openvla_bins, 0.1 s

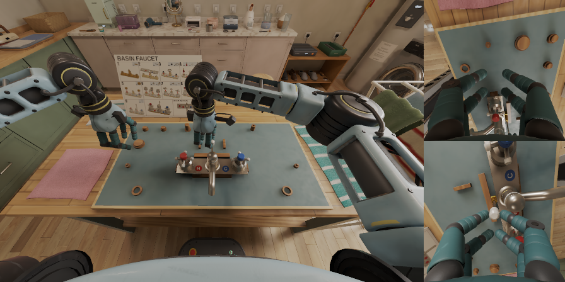R -20 -1 503, 1 63 77, -23 75 -62, 16, tips 18 -16 131, 19 16 131, -19 9 128, -19 -9 128. L -282 -1 463, 1 62 78, 15 -78 61, 24, tips 19 20 131, 19 -20 131, -19 -20 131, -19 20 131. Base. Head 0 51. Camera 534, 0 -63 -78

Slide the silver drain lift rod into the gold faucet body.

128 128 128 128 128 128 62 128 128 128 128 128 128 128 130 128 128 127 128 128 128 128 128 128 128 54 128 128 128 128 128 128 128 128 128 128 128 128 128 128 128 128 128
